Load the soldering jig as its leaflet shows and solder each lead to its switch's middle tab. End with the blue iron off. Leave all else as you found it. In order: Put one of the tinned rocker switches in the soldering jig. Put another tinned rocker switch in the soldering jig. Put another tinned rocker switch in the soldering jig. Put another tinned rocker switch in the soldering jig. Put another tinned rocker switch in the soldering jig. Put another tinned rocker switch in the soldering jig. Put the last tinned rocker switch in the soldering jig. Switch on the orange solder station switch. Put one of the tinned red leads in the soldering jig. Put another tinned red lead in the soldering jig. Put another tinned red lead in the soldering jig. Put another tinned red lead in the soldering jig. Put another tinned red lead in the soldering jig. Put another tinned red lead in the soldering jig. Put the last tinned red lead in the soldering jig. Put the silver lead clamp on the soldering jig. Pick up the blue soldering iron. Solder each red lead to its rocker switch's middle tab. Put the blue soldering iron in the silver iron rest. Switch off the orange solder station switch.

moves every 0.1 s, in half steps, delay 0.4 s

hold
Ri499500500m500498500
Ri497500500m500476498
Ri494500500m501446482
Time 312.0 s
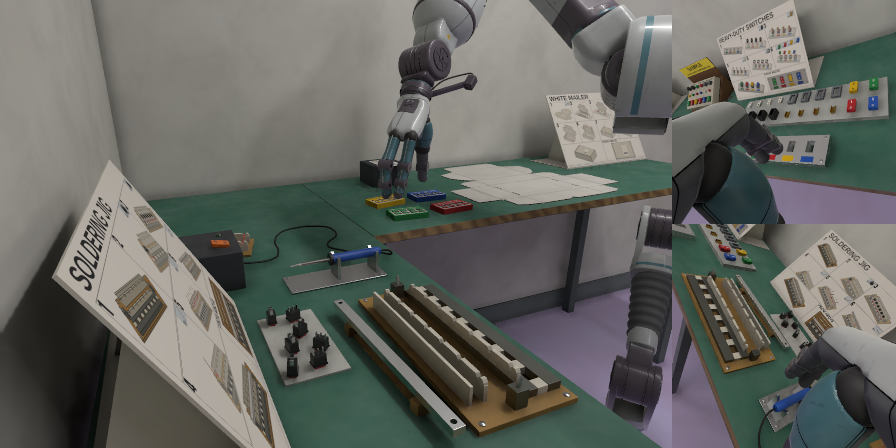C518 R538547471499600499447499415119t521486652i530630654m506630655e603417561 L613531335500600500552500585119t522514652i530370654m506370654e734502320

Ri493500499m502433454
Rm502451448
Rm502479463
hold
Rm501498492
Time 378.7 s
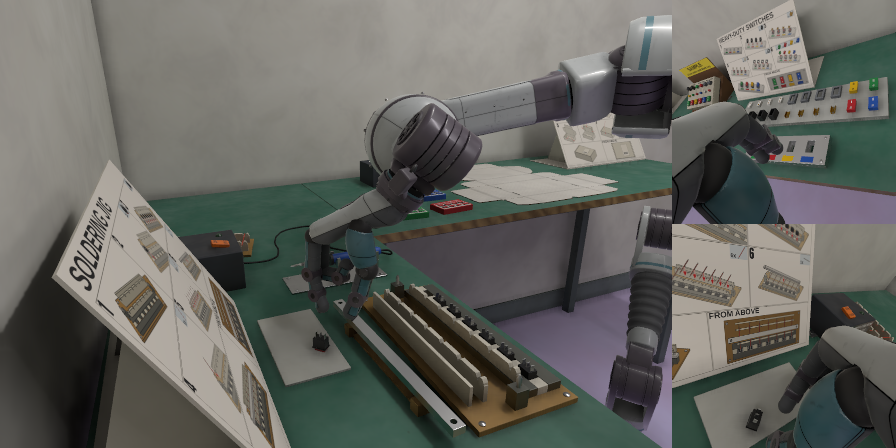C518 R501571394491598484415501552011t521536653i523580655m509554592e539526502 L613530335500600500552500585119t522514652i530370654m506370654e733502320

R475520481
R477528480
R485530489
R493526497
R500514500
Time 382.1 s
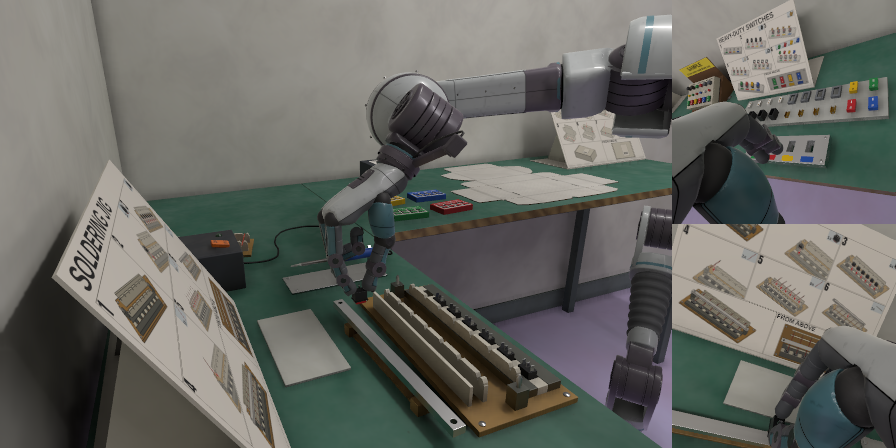C518 R509565401503598483403499474000t521543652i525572654m509555579e542514531 L613531335500600500552500585119t522514652i530370654m506370654e734502320

R535500529498436498500
R535500529498436498500
R537502529498436498500
R535502529498436498500
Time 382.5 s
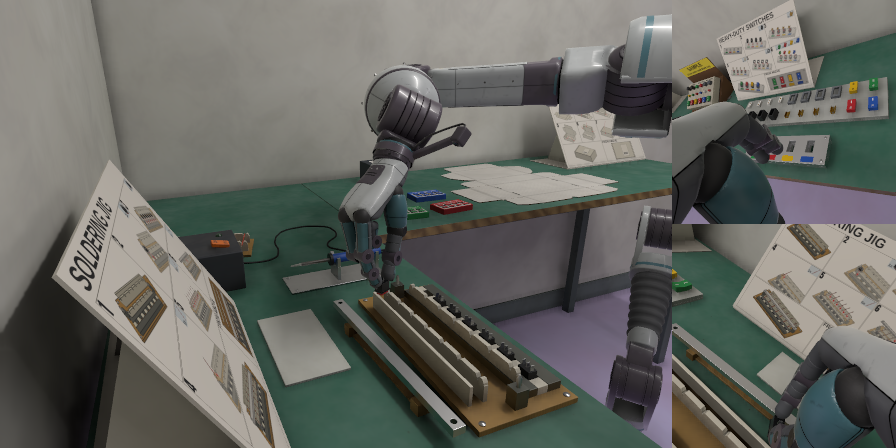C518 R518565407510598486425498433000t521543652i525572654m509555579e547506546 L613530335500600500552500585119t522514652i530370654m506370654e734502320

R536502527498434498500
R536500527500434498500t504517495m500501500
R536504527500438498500
R534514525500444498500
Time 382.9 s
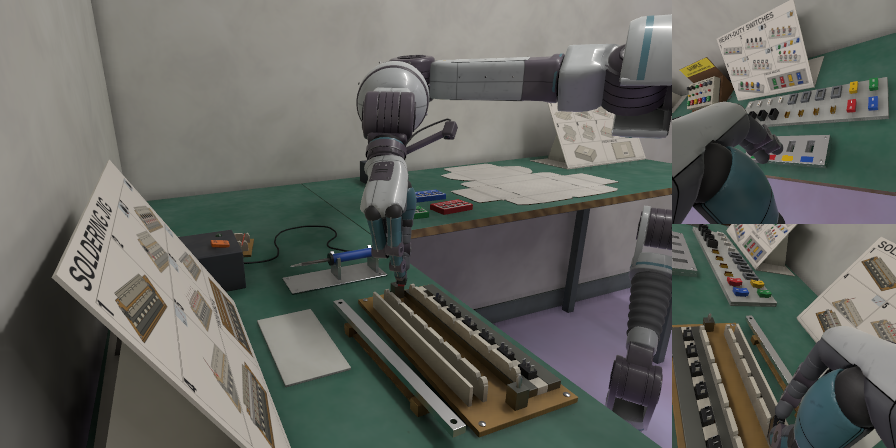C518 R526565413515598491464497407000t521543652i525572654m509555579e551501553 L613530335500600500552500585119t522514652i530370654m506370654e734502320

R527524521500452498500
R517532513502470498500
R507534505502488500500
R500524500
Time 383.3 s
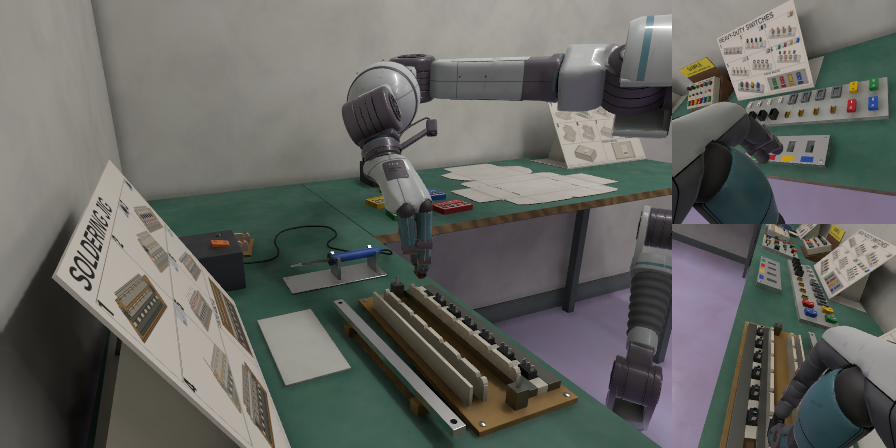C518 R534566419517599498509496401001t522543653i525572654m509556579e551500553 L613531335500600500552500585119t522514652i530370654m506370654e734502320

R500508500
hold
hold
R498508500495500495500
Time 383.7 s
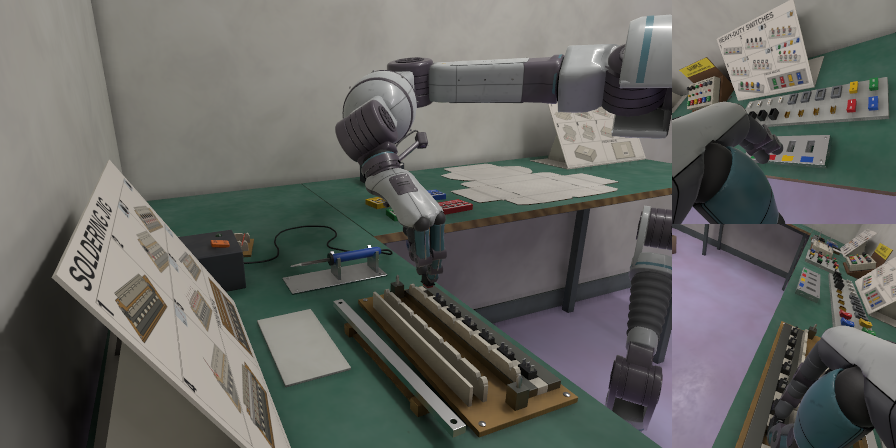C518 R537572422517599501527496404001t522543653i525572654m509556579e550503551 L613531335500600500552500585119t522514652i530370654m506370654e734502320

R495514503490500492500
R493514506487500488500
R493510504489500486500
R496508501495500477500
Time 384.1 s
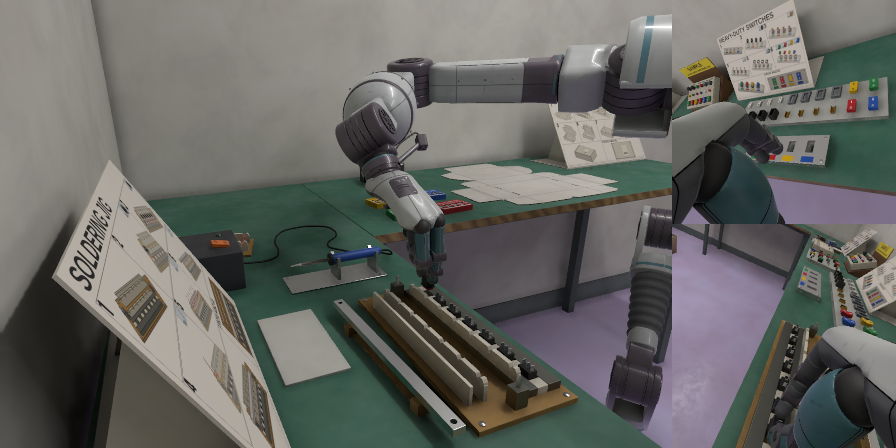C518 R537572422517598501527496404001t522543653i525572654m509556579e550503551 L613530335500600500552500585119t522514652i530370654m506370654e734502320

R494506499500498469500
R489506496501498467500
R487506497500498469500
R490506500493500477500
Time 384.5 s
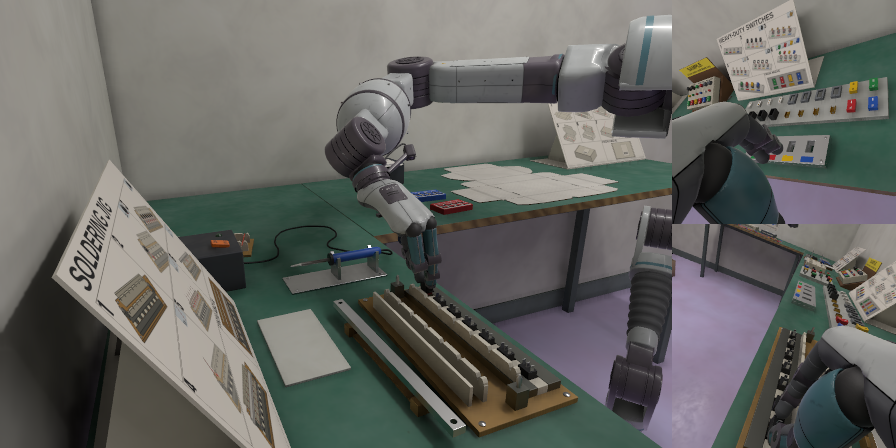C518 R537575422527596493527486405001t522543653i525572655m509556579e551502552 L613530335500600500552500585119t522514652i530370654m506370654e734502320

R493504506488502490500
R500502508487502507500
R506498509490502521500
R511500504498502527500
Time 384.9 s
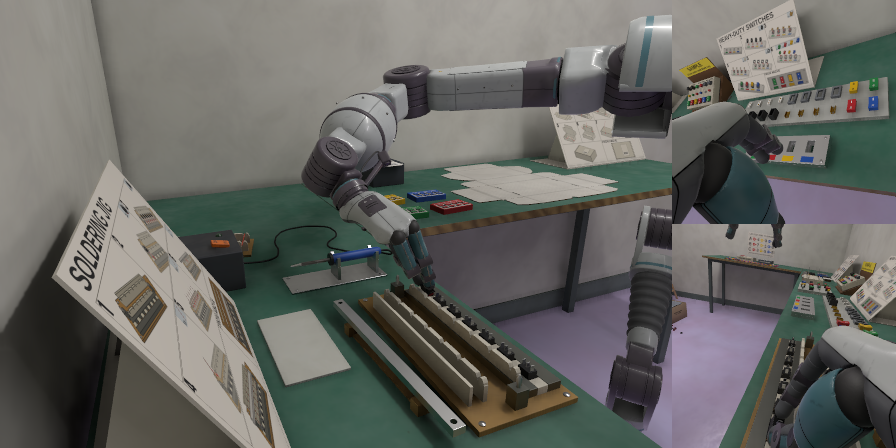C518 R535575421548587492524479405001t522543653i525572654m509556579e548508547 L613531335500600500552500585119t522514652i530370654m506370654e734502320

R510500500506504529500
R509502496512502526500
R507502494513500522500
R507504494510500516500
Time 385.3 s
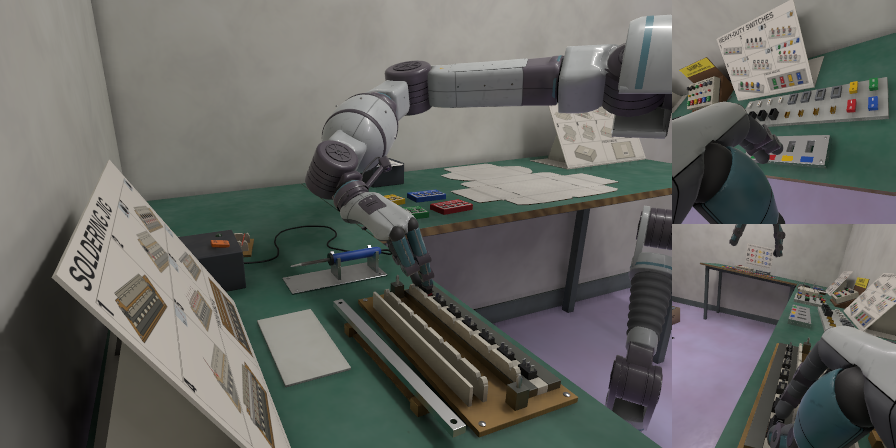C518 R535576423541590485524473407001t522543653i525572655m509556579e549506550 L613531335500600500552500585119t522514652i530370654m506370654e734502320

R505502497507500513500
hold
hold
hold
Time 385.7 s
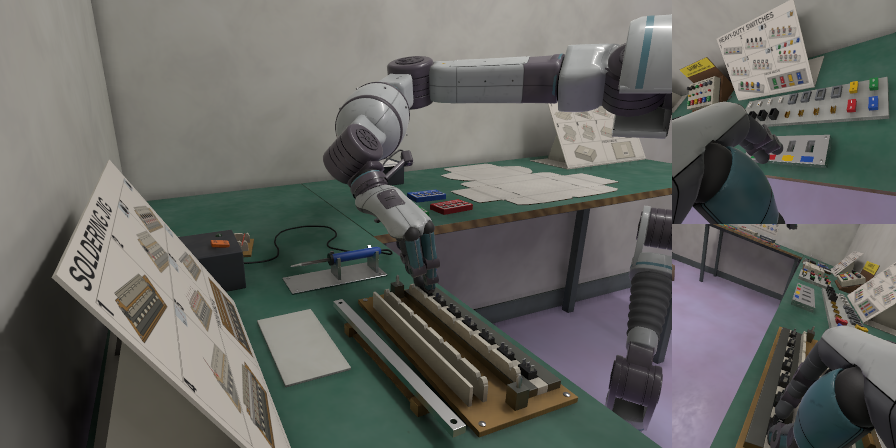C518 R536577422525597492527485405001t522543653i525572655m509556579e551503552 L613531335500600500552500585119t522514652i530370654m506370654e734502320

Rt502512496i501488496
Rt501504499i501496499
Rt500499500i500501500
hold
Rt500499500
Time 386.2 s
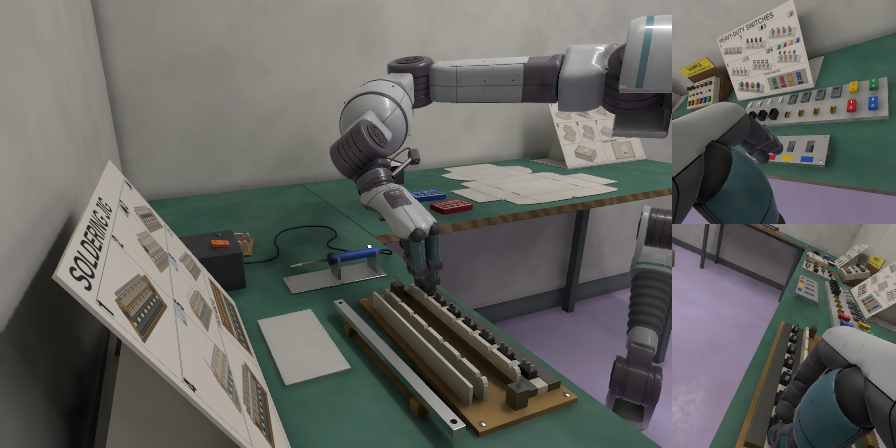C518 R537577422521598494527489405001t523543653i525572655m509556579e551502552 L613530335500600500552500585119t522514652i530370654m506370654e734502320

Ri500501500
Rt500497500i500503500
Rt500496500i499504500
Rm500500501
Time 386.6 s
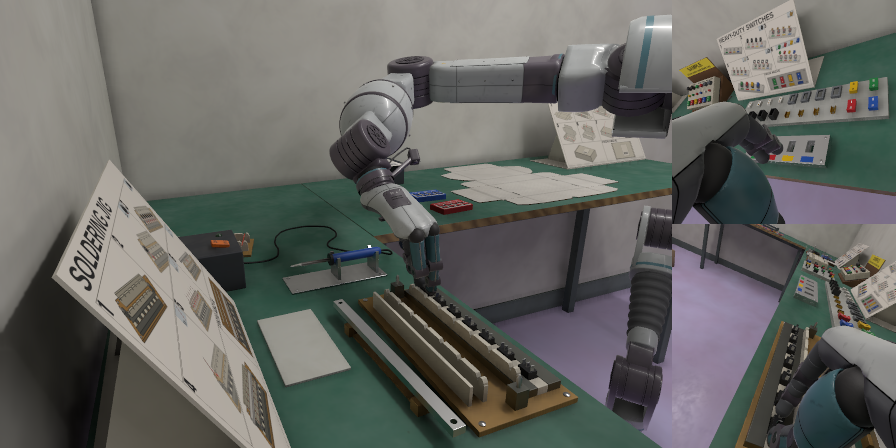C518 R537577422521598494527489405003t522541653i525574655m509556579e551502552 L613530335500600500552500585119t522514652i530370654m506370654e734502320

Ri499502500m500499506
R500498500i500502500
R500484500t500499500i500501500m500499509
R500464500t499499500m500501505
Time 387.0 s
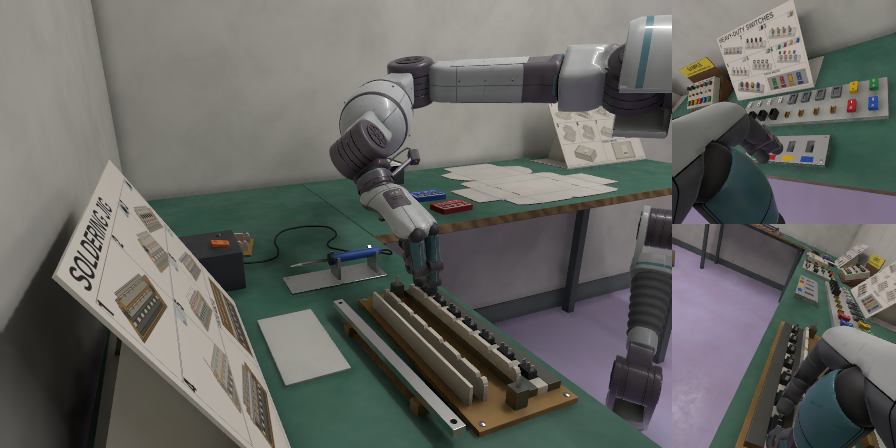C518 R537577422521598494527489405008t522538653i524577655m509556579e551502552 L613531335500600500552500585119t522514652i530370654m506370654e734502320

R500440500m499502504
R495424503500504500500m500500503
R470430511500514502500m500500502
R440448517501526504500m500500502
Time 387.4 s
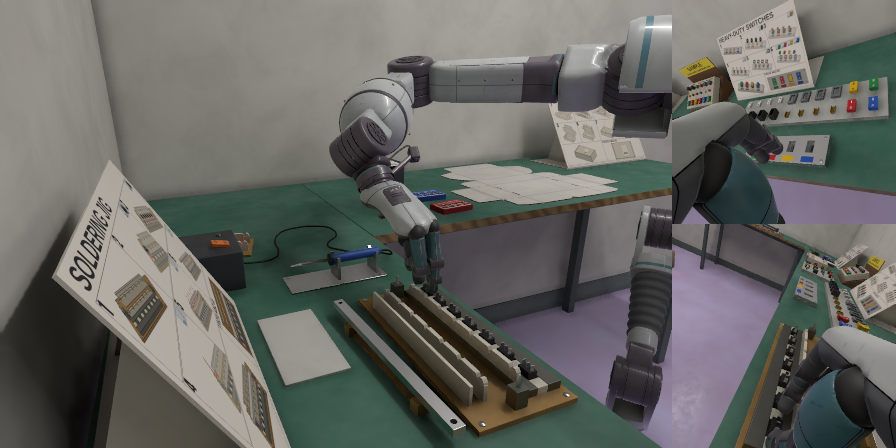C518 R537575422521598494527488405010t522537653i524580655m509554587e551502552 L613531335500600500552500585119t522514652i530370654m506370654e734502320

R417468522501536504500m500500502
R403482527501542506500
R400490530501544506500m500499501
R398492530500546508500m500499501
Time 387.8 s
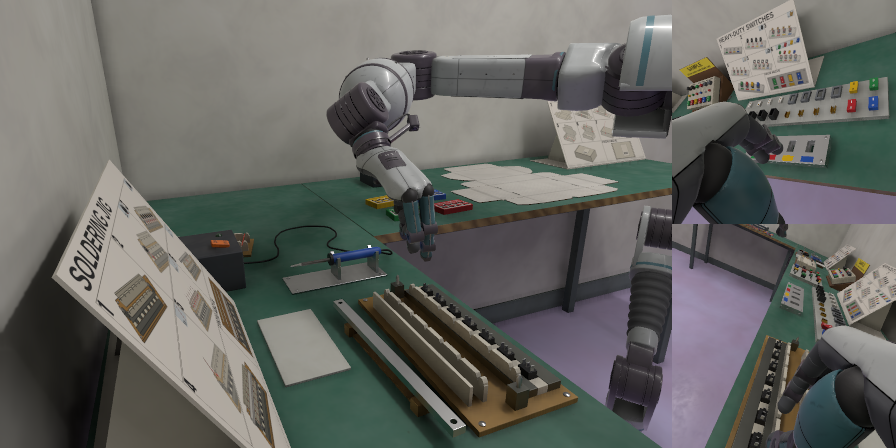C518 R532560423519598493521489403011t521536653i524579655m509555591e552498555 L613530335500600500552500585119t522514652i530370654m506370654e734502320

R398494528500546508500
R398492528500546508500e509492512
R398492528502548508500e503496503
R398494528502548508500
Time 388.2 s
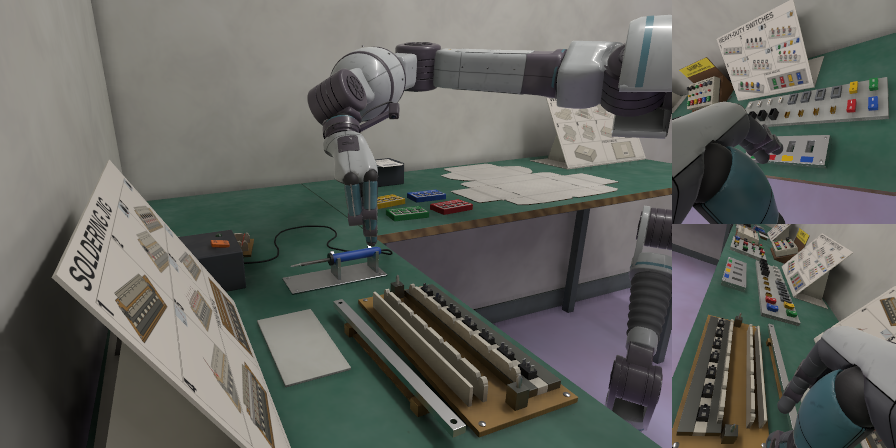C518 R512556429513599489491490401011t521536653i524579655m509555593e556493560 L613531335500600500552500585119t522514652i530370654m506370654e734502320

R398496528502546510500
R397492526500546510500
R397492526500546510500
R398494528502546510500
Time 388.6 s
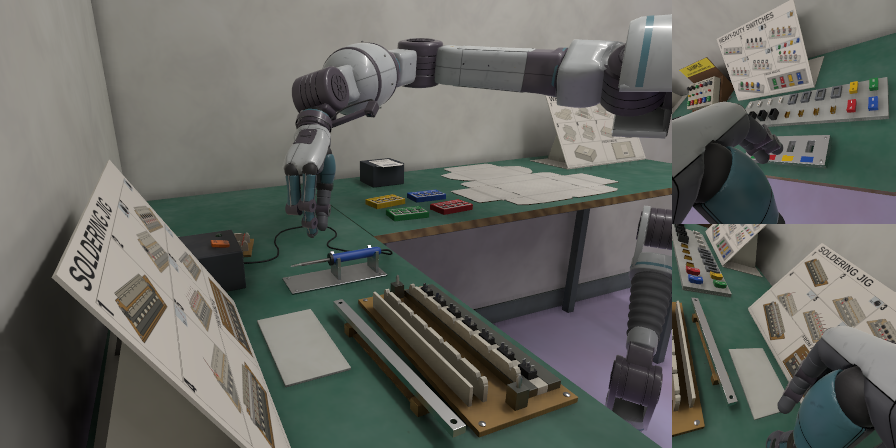C518 R490554435505599487458490410010t521536653i524579655m509554593e557491561 L613531335500600500552500585119t522514652i530370654m506370654e734502320

R397494526502546508500
R399494526502546508500
R405494524502544510500
R414496520502540510500
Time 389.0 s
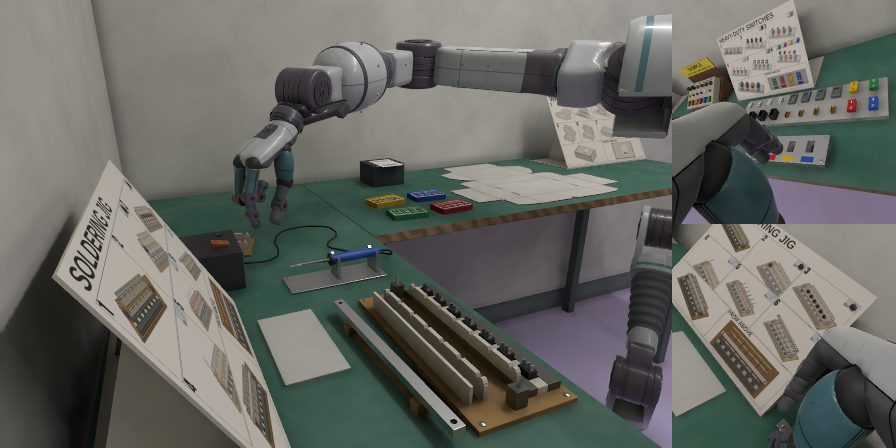C518 R465552442494599488428487432010t521536653i524579655m509554593e555492558 L613530335500600500552500585119t522514652i530370654m506370654e734502320

R437498513501530506500
R459500509503520503500
R480500504503510503500
hold
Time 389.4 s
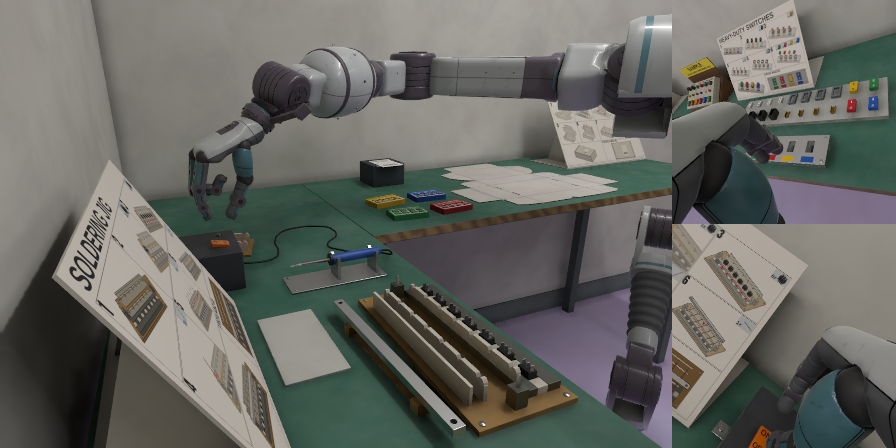C518 R446551448487599491412484454010t521536653i524579655m509554593e551498553 L613531335500600500552500585119t522514652i530370654m506370654e734502320

hold
hold
R503514487
R507526476
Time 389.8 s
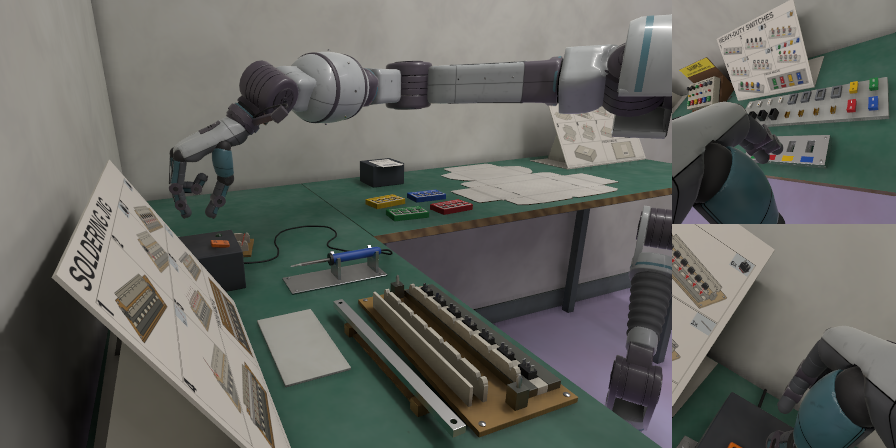C518 R439551450484599493408483465010t521536653i524579655m509554593e549504548 L613531335500600500552500585119t522514652i530370654m506370654e733502320

R510536471
R507538476
R505536487
R503530495
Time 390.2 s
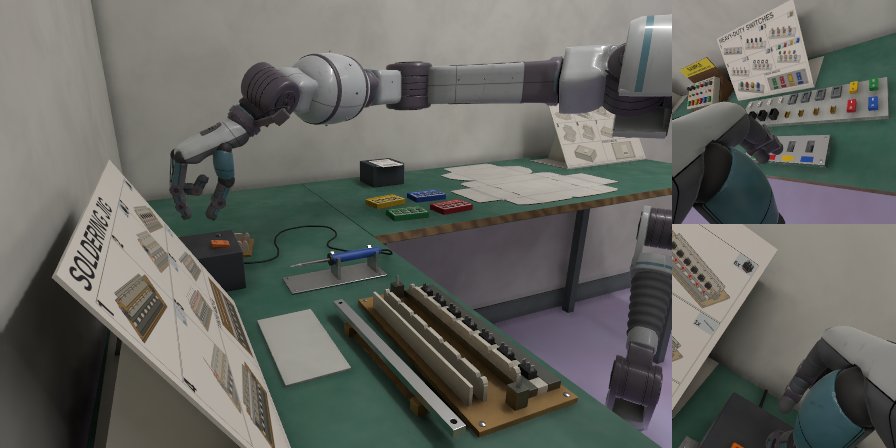C518 R439552448484598493408483465010t521536653i524579655m509554593e548504548 L613530335500600500552500585119t522514652i530370654m506370654e733502320

R502526500
R500526500
R498528498
R495524497t500497501
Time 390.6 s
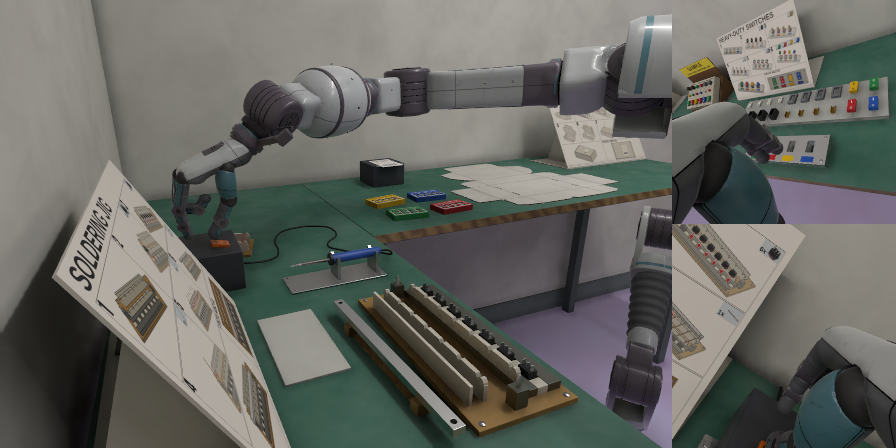C518 R440560444484599494408483465010t521536653i524579655m509554593e547508545 L613531335500600500552500585119t522514652i530370654m506370654e734502320

R495508497t500495502
R498490500t500494502
R497470507t500493502
R497456513
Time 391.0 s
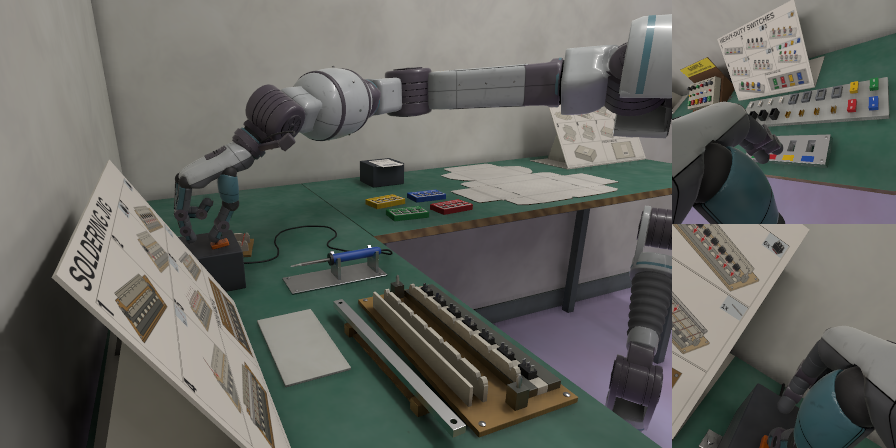C518 R441561444484598493408483465006t521541652i524579655m509554593e547508545 L614530335500600500552500585119t522514652i530370654m506370654e734502320

R495456515t501500500
R495470515t500502500
R494486511
hold
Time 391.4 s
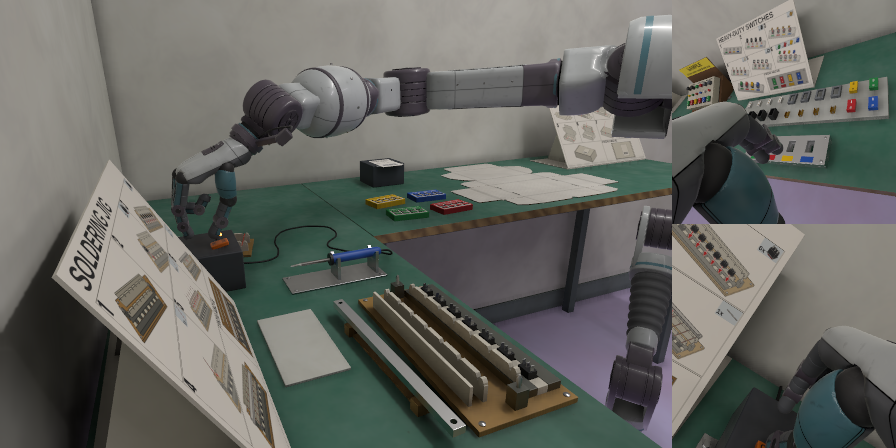C518 R440558445484599494408483465012t521535654i524579655m509554593e547508545 L613531335500600500552500585119t522514652i530370654m506370654e734502320

hold
hold
R501486504t500504499i500499500
R503474512500504500500t500507499i500495500
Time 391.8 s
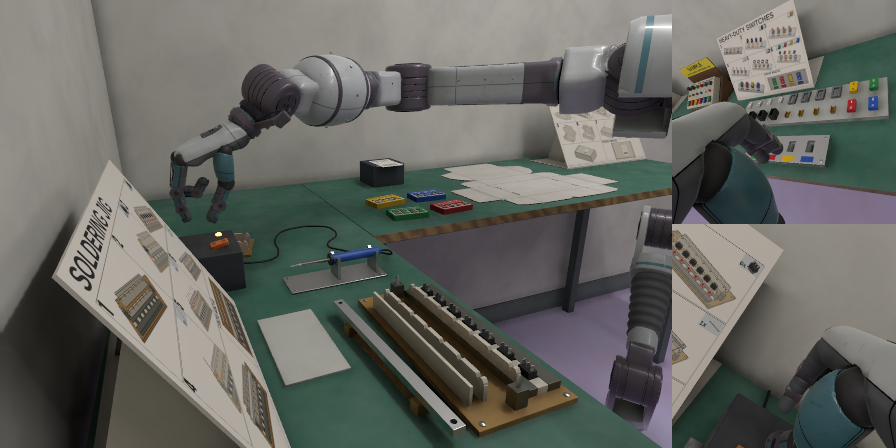C518 R439552447484598494408483465011t521536654i524579655m509554593e548505547 L613530335500600500552500585119t522514652i530370654m506370654e734502320

R508478539500510500500
R514494565498518500500t500504500i500495500
R516510586498524500500t500503500i501495500e532440556
R518520594498526498500t500499500i500499500
R519526598498528498500t501504499i501495499m500500498
